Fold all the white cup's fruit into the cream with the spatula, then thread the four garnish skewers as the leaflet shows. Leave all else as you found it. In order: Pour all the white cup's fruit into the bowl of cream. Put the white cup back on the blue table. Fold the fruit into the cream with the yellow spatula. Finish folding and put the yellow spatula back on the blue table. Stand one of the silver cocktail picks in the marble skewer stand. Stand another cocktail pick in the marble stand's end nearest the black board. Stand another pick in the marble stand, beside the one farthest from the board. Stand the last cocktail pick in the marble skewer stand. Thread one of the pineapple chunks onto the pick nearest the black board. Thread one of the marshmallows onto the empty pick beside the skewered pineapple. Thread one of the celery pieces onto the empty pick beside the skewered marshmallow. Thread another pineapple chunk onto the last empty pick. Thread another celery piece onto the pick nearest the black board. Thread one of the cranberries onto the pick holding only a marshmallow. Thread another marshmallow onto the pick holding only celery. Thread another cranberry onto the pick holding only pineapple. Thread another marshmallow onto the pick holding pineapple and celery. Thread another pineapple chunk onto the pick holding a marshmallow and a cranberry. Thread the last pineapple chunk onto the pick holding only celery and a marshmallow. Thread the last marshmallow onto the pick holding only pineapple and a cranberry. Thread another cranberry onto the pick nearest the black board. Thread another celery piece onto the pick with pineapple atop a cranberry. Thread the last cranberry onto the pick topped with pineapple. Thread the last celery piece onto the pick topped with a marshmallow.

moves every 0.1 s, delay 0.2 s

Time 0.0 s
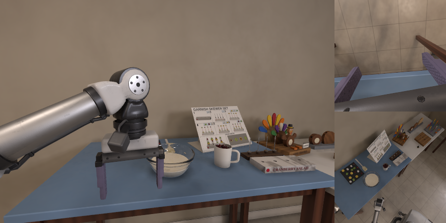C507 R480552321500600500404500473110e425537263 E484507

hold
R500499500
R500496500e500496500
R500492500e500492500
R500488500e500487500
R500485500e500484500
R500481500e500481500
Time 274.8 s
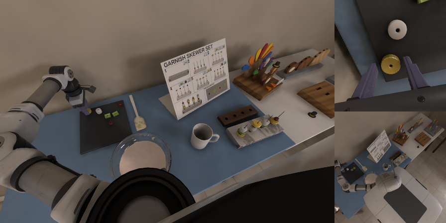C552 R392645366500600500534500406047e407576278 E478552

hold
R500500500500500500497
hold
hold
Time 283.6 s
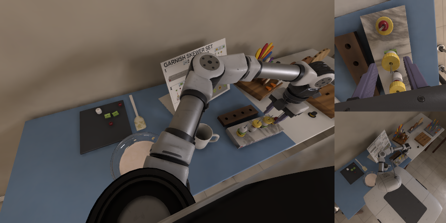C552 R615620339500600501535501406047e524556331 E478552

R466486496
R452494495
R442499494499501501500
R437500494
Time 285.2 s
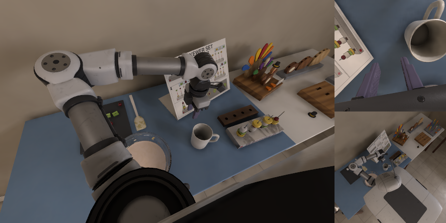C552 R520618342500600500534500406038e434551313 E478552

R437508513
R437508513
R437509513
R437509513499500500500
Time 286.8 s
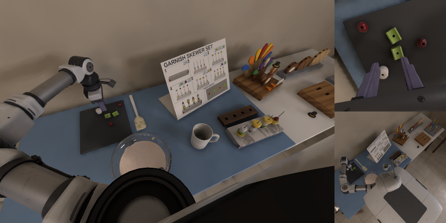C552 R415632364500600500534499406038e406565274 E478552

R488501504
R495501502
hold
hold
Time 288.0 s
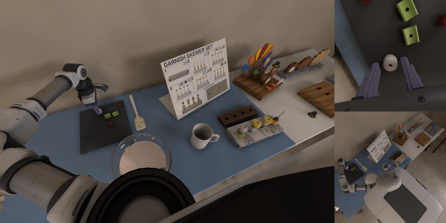C552 R408644366500600500534500406038e407571276 E478552

hold
hold
R500500500500500500480
hold
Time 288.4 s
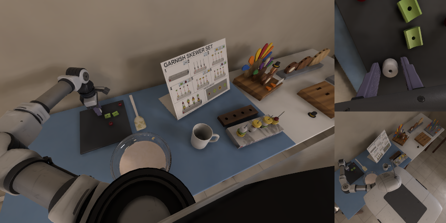C552 R408645366500600500534500406038e407572276 E478552

hold
hold
hold
hold
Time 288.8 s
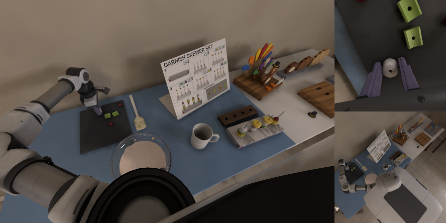C552 R408645366500600500534500406024e407572276 E478552

hold
hold
hold
hold
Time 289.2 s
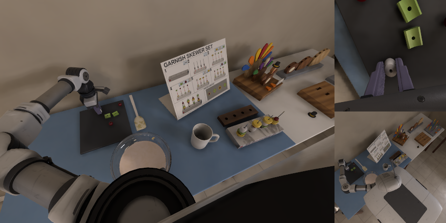C552 R408645366500600500534500406020e407572276 E478552

R500494500
R500487500
R503475500
R508468499
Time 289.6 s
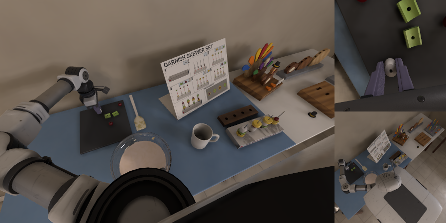C552 R408641366500600500534500406020e407571276 E478552

R522471496
R536479493e500489497
R550485491e500492497
R558488490
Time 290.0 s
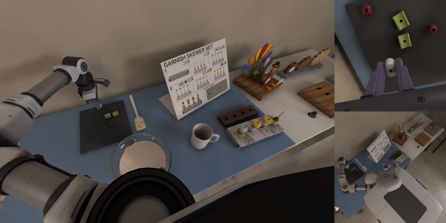C552 R417631364500600500534500406020e407565274 E478552

R563489489
R564489489
R563489489
R563489489
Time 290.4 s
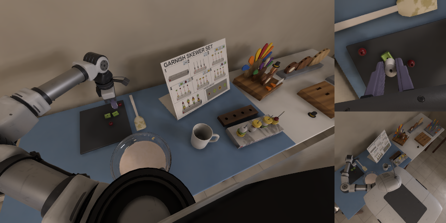C552 R442626359499600500534500406020e408560276 E478552

R563489489
R563489489
R563489488
R563489489
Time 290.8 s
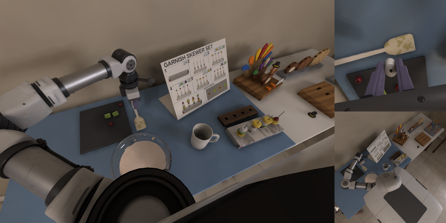C552 R469621355499600500534500406020e412556285 E478552

R563489489
R564489489
R563489488
R563490487
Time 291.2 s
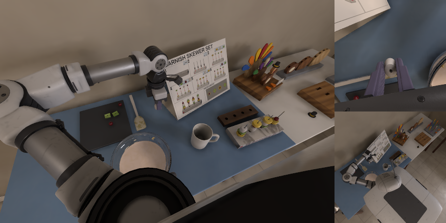C552 R499616349500600500534500406020e421551299 E478552

R562491485
R562492482
R561493478
R559495474
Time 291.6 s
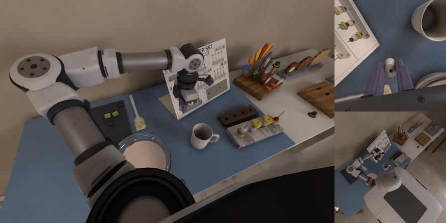C552 R523612343499600499534500406020e437546314 E478552

R557497471e546495526
R557498469e548511529
R558499472501500499500e553513527
R560501479e559504521
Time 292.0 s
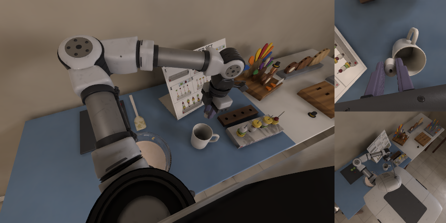C552 R551611329500600499534499406020e457545327 E478552

R563501490e563500516
R564500499
R563501510
R562501518
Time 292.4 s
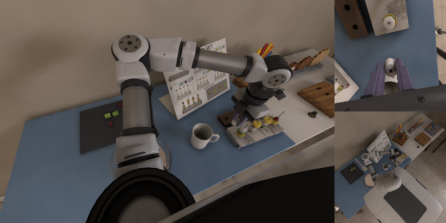C552 R574611326500600500534500406020e484547334 E478552

R561501522
R560501523
R560501524
R559501524
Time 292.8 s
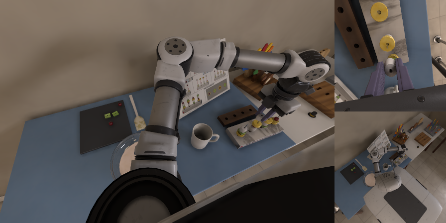C552 R600611334500600499534500406020e510550334 E478552

R553500521
R544500517
R530500513
R518500510
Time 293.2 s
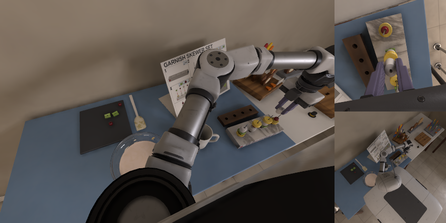C552 R624611342500600499534499406020e533555327 E478552

R507500507
hold
hold
R500500500
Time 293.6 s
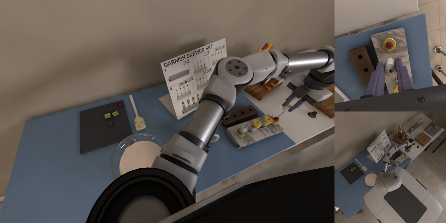C552 R628612344500600500534500406020e539556324 E478552

R501500500
R504501501
R507501503
R507502503
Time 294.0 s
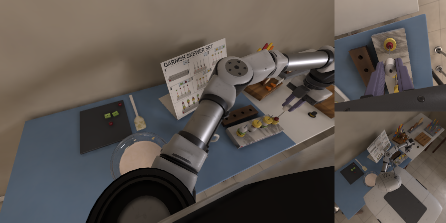C552 R629612344500600500534500406020e540557324 E478552

R505503502
R503504501
R501506500
R500509500
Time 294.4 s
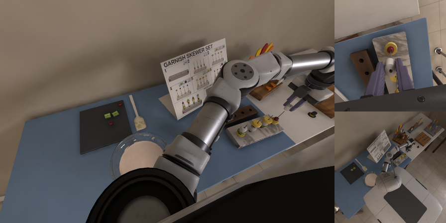C552 R631613345500600500534500406020e543558322 E478552

R500511500
R500515500
R500519501
R500522501
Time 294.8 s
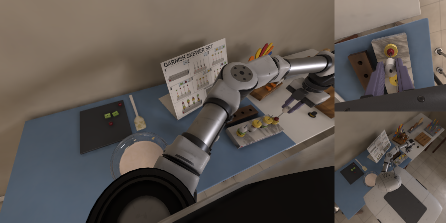C552 R631619345500600500534500406020e543560323 E478552

R500522500
R500518500
R500511500
R500505500
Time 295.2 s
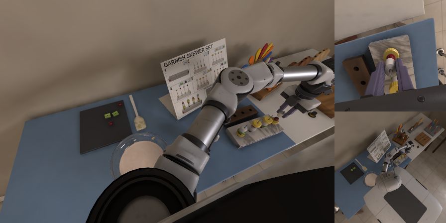C552 R631627345500600500534500406020e543564323 E478552

hold
hold
R500500500500500500519
hold
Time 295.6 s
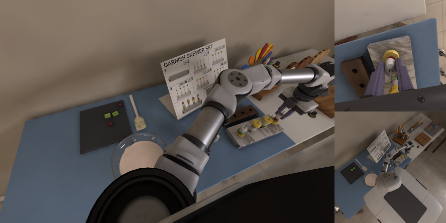C552 R631628345500600500534500406020e543565323 E478552

hold
hold
hold
hold
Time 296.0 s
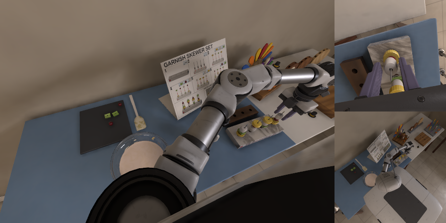C552 R631628345500600500534500406039e543565323 E478552

R500499500
R500494500
R500486500
R498474500
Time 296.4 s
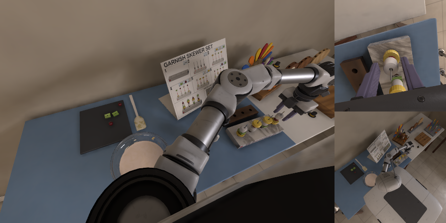C552 R631627345500600500534500406039e543564323 E478552

R495466499500500500492
R484471498
R472482496
R455493496
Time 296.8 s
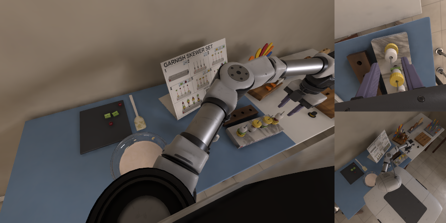C552 R626614345500600500534500406039e539558325 E478552

R443498494
R436501492
R434500492
R433500492
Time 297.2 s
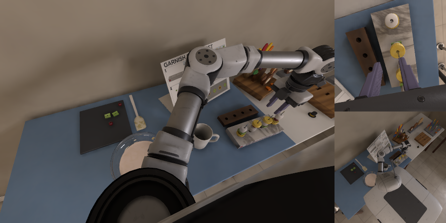C552 R606613342501600501534500406031e515553334 E478552

R433501492
R433501492
R433501492
R433501492
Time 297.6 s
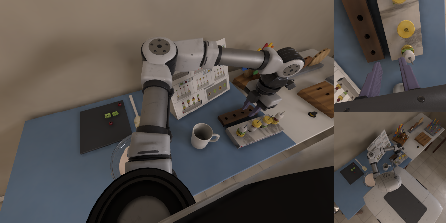C552 R574613338501600501534501406031e486549335 E478552

R433502493
R433502494
R432504496499500501500e437505474
R433505498
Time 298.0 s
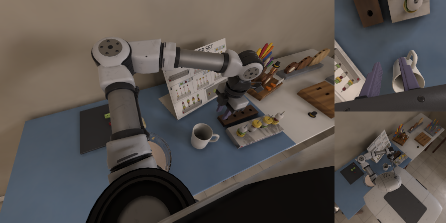C552 R549614336501600501534501406031e458547328 E478552

R433507499
R433508501
R433508502
R433510504
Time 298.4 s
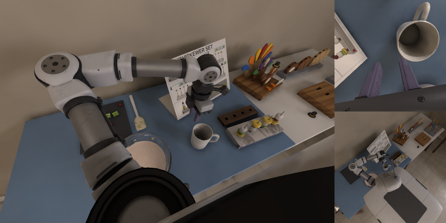C552 R517617336500600501534500406031e433551312 E478552

R434511505
R435512507
R435513507
R435513508
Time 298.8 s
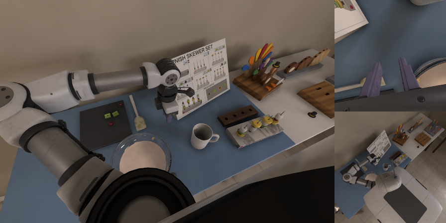C552 R489621338500600501534500406031e415556291 E478552

R435513508e481514457
R435513508e486514462
R435513508
R435512508
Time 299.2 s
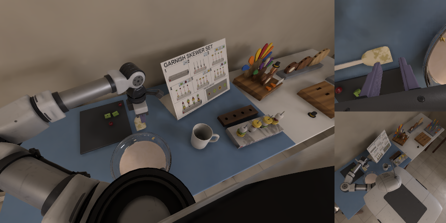C552 R465626341500600500534500406031e406562271 E478552

R437513508
R444512507
R453510506
R467506505
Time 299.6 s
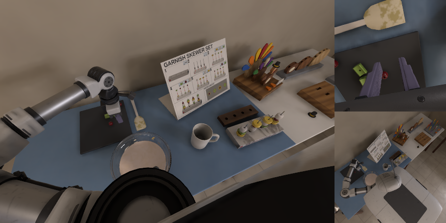C552 R436632345500600501534500406031e404565260 E478552

R479503503
R490502501
hold
R500500500499500500500
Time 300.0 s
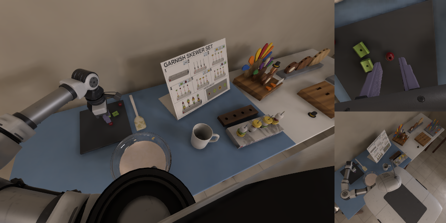C552 R428634346500600501534501406031e403566258 E478552

hold
hold
R501506500
R502513501
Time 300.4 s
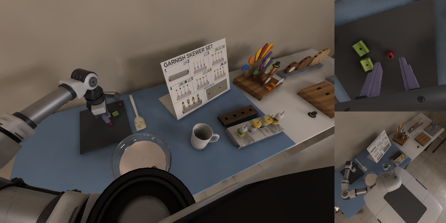C552 R428633346500600500534500406031e403566259 E478552

R502521501
R501524501
R500522500
R500516500
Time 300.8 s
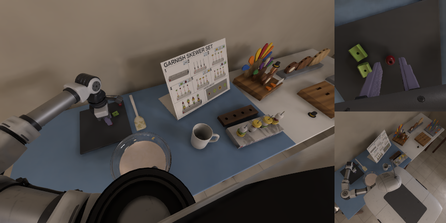C552 R429641346500600500534500406031e403570260 E478552

R500509500
hold
hold
R500500500500500501497
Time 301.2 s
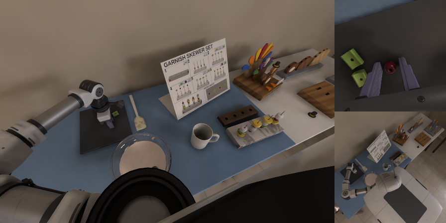C552 R429646346500600500534500406031e403572260 E478552

hold
hold
hold
R500499500500500500497
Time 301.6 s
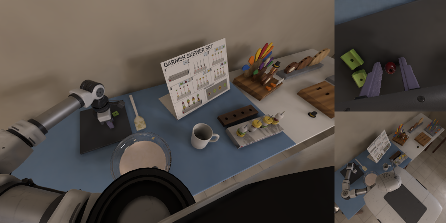C552 R429646346499600500534500406028e403572260 E478552

hold
R500500500500500500497
hold
R500500500500500500497
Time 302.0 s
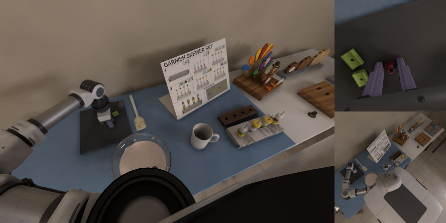C552 R429646346499600500534500406022e403572260 E478552

hold
R500500500500500500497
hold
hold
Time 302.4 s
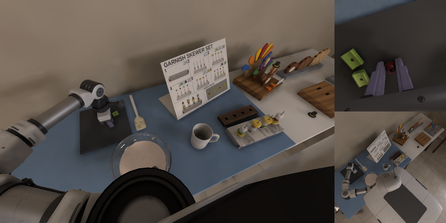C552 R429646346499600500534500406019e403572260 E478552

hold
R500494500
R500486500
R502475500
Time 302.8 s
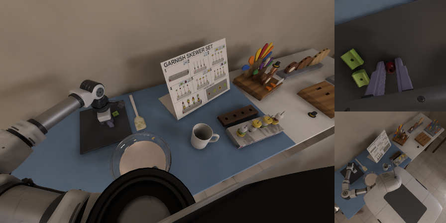C552 R429644346499600500534500406019e403572260 E478552

R507467500
R518469498e501488501
R532476498e501491505
R547483497500500499500
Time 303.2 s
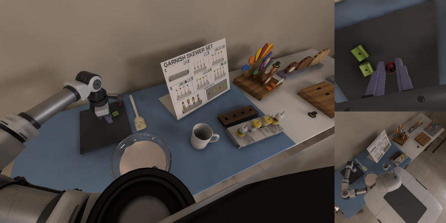C552 R434632345499600500534500406019e403566260 E478552

R557486497
R562488496
R563488496
R563488495
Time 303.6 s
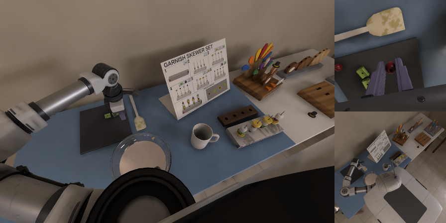C552 R455626344500600500534500406019e405562268 E478552

R563488496
R563488496
R563488496
R563487496
